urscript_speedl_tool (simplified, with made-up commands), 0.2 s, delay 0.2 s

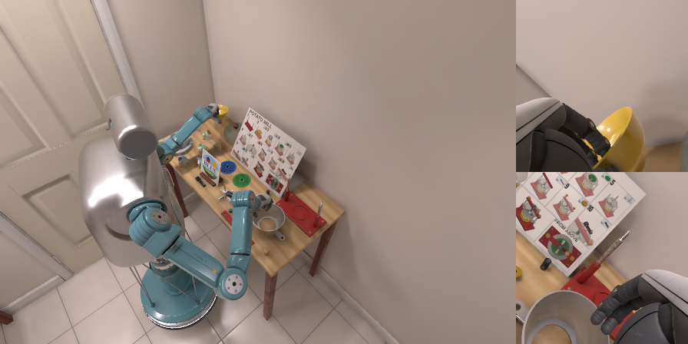R 16 1033 684, -3 100 1, 74 2 67, 40, tips 16 20 124, 24 75 125, 7 75 125. L -240 1061 1354, 6 93 37, -13 37 -92, 0, tips 17 -41 123, 22 -56 122, 4 -55 120. Base. Camera 1211, 0 75 66, 100 0 0

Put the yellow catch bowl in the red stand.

right: speedl(in_tool([0.000, 0.000, 0.000, 0.00, 0.00, 0.00]), a=5)
right: rq_move(148)
right: set_thumb([0.000, 0.000, 0.000])
right: set_index([0.000, 0.000, 0.000])
right: set_middle([0.000, 0.000, 0.000])
left: speedl(in_tool([0.085, 0.004, -0.191, 0.09, 0.27, 0.62]), a=5)
left: rq_move(255)
left: set_thumb([0.000, 0.000, 0.000])
left: set_index([0.000, 0.000, 0.000])
left: set_middle([0.000, 0.000, 0.000])
set_base([0.000, 0.000, 0.00])
